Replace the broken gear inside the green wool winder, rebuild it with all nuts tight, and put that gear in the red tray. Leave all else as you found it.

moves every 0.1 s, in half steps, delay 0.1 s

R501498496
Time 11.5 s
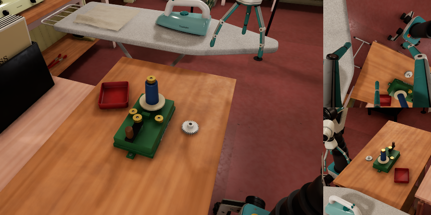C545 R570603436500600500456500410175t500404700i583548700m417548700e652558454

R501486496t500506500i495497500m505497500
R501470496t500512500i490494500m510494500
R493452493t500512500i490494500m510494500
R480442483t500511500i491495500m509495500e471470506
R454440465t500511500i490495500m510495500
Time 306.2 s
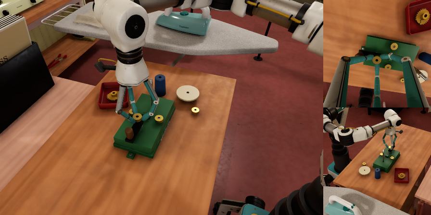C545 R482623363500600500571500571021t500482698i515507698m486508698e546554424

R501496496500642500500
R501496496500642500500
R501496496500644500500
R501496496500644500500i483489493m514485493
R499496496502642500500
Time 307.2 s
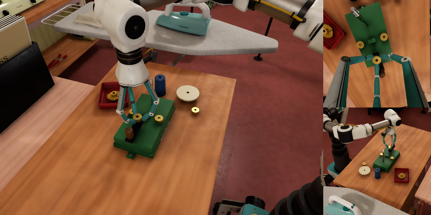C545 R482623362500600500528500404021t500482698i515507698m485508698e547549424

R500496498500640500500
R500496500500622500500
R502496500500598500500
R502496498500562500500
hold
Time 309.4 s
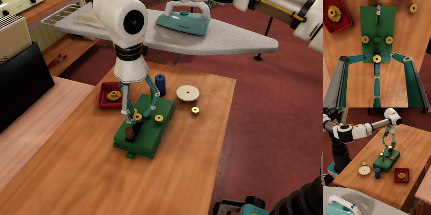C545 R482621362500600500573499432033t500477699i520512699m480511699e547549423

R500498498500360502500
R502498498500360500500
R503498496500360500500e498508500
R501498496500360500500
R501498496500360502500
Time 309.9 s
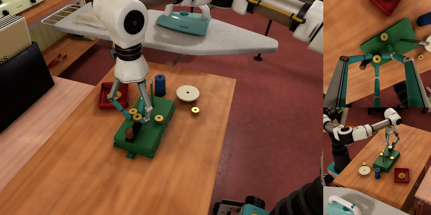C545 R482621363501600500596500527035t500477699i520512699m479512699e546552424

R500498498500360502500
R500498498500360500500
R500498498500360500500
R503498496500360500500
R502498498500360500500
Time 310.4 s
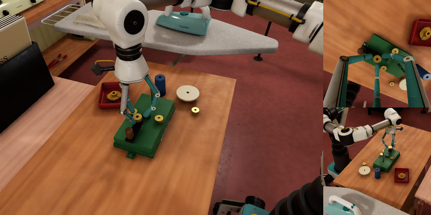C545 R482621362500600500527500596035t500477699i520512699m479512699e546554424

R502496498500360500500
R500498498500360500500
R501498496500360500500
R501498496500364500500e502502502
R500500498500390500500
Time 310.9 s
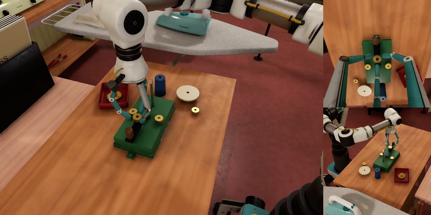C545 R482621362500600500432500573035t500477699i520512699m479512699e546556424

R500504498500424500500
R502510498500458500500
R502512498500480500500
R503508496
hold
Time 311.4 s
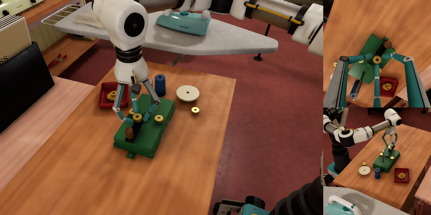C545 R482622363500600500404500527035t500477699i520512699m479512699e546557424

R501500496
hold
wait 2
Rt500503500i498499500m502499500
R500498498500502500500t500505500i494496500m507496500
R500498498500512500500t500505500i492495500m508495500
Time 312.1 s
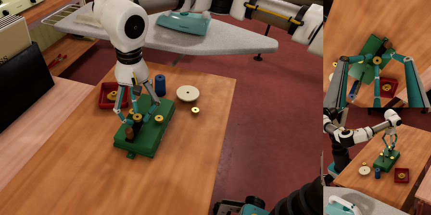C545 R482623362500600500404500526032t500478699i520512699m480511699e546557424

R500498498500528500500t500505500i497498500m504498500
R502498498500564500500t500501500
R503498496502598500500t500507498i492496497m509495497
R501498496502624500500t500513495i483492493m516489493
R501498496502634500500t500511496i483493494m514490494
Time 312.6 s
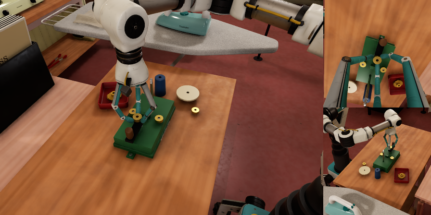C545 R482623363500600500421500562023t500483699i516508699m485510700e546557424

R500498498500638500500i484494495
R502496498500638502500t500509497m514490494
R502496498500638502500i484495495
R502496498500636500500
R502498498500636500500e502490500
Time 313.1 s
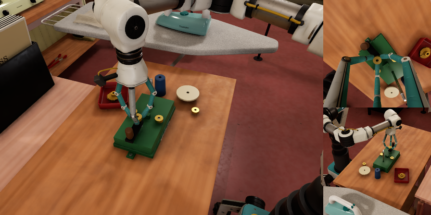C545 R482623362500600500509500600022t500483699i516508699m486509699e546556424

R502498498500638500500
R503496496502638500500i483496495m513490495
R503496496500638500500
R503496496500638500500t500512497i481495494m515489494
R503498496500638500500t500513496i480494493m518488493
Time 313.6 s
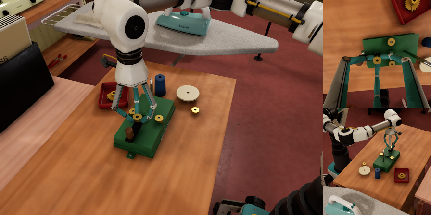C545 R482623363500600500589500546022t500483699i515508699m485509699e546554424

R503498496500638500500t500515495i478493492m520487491
R503498496500636500500e500488498
R503496496500636500500
R501496496500636500500
R501496494500638500500t500512496i482495494m517489493
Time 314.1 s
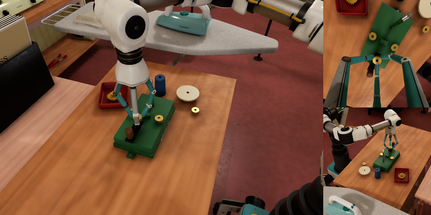C545 R482623363500600500587500450021t500483699i514508699m485508699e547552424

R501496496500638500500t500510497i484496495m516490494
R501496496500638500500t500512497i481495494m518489493
R501498496500638500500t500514496i479494493m520488492
R501498496500638500500t500512496i481495493m518489492e501484496
R501498496500634500500t500510497i483496495m516491494
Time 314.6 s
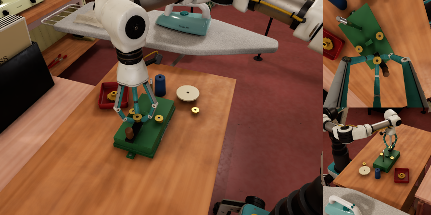C545 R482623363500600500505500400021t500483699i514508699m485508699e547549424

R501496496500618500500t500512496i481495493m518489492
R501496496500596500500t500514495i479494492m520488491
R501496496500560500500t500509497i485496495m515491494
R500496498500530500500t500510497i484496495m517491494
Rt500512497i482495494m519490493
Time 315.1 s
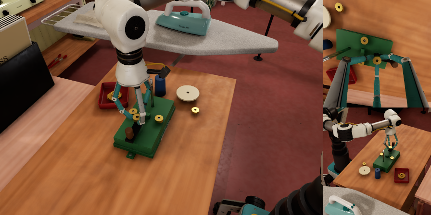C545 R482623362500600500438500422021t500483699i514509699m484508699e547546423

Rt500510497i484496495m517491494
Rt500509497i485496495m516492494
hold
Rt500505499i492498498m508496498
R501494496t500500501i499500500m500499500
R501490496500494500500t500499500i501500500m499500500
R501484496500484500500t500499500i501501500m499501500
R500482498500456500500t500498499i502501499m499501499
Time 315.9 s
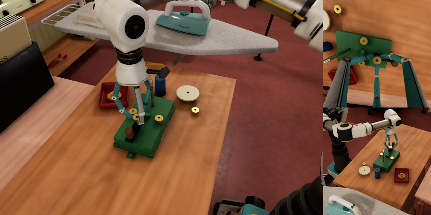C545 R482623362500600500437500422025t500481700i515509699m483509700e547546423

R500488498500418500500i502502500m498502500
R500494498500386500500t500497500i503502500m497502500
R500498498500368500500i503502500
R500498498500362500500
R503498496500360500500t500499500
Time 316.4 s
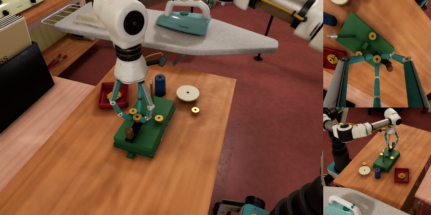C545 R482621363500600500490500400032t500478699i519511699m480511700e547548423

R502498498502358500500t500499500
R503498496500358502500i501500501
R501496496500358502500e501510504
R500498498500360500500
R500498498502360500500
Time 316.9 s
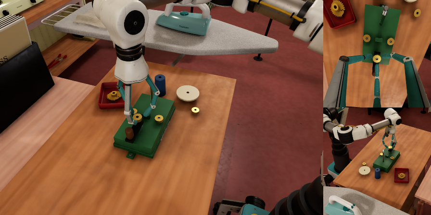C545 R482621362500600500580500440035t500477699i521512700m480511700e547551424

R501498496500360500500
R503498496500360500500
R502498498500360500500
R500498498500360500500
R500498498500358500500
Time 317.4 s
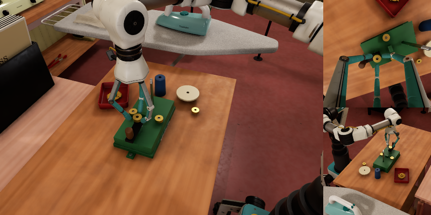C545 R482621362500600500593500537035t500477699i521512700m480511700e546553424

R500498498500358500500
R500498498500358500500e503506505
R501498496500360502500
R503498496500360500500
R503498496500360500500
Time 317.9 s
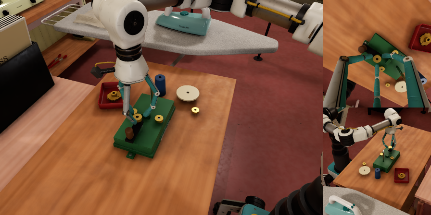C545 R482621363500600500516500599035t500477699i521512700m480511700e546555424

R500498498500360500500
R500498498500360500500
R500498498500358500500
R502500498500376500500
R503504496500406500500
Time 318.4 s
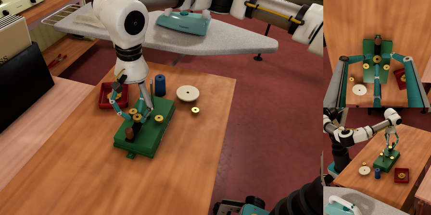C545 R482621363500600500424500565035t500477699i521512700m480511700e546557424

R500508498500442500500
R500510498500470500500
R500510498500486500500
hold
hold
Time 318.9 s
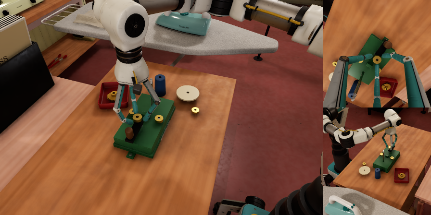C545 R482623363500600500403500525035t500477699i521512700m480511700e546558424

hold
hold
Rt500505500i495497500m505498500
R501498496500504500500
R501498496500512500500t500505500i495497500m505497500
R501498496500528500500t500505500i495497500m505497500
